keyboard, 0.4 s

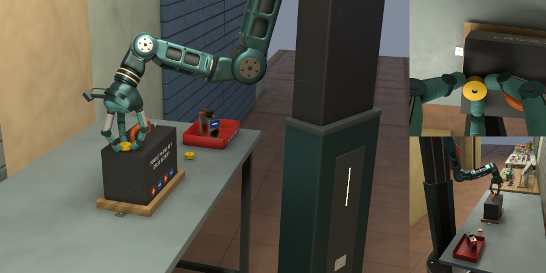R -199 494 1282, 0 100 0, 67 0 75, 28, tips 0 -26 152, 16 9 152, -19 11 153. Base. Camera 1450, 0 35 94, 100 0 0

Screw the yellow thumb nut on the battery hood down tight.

> z19 thumb 0 -5 0 index 9 5 0 middle -11 7 0
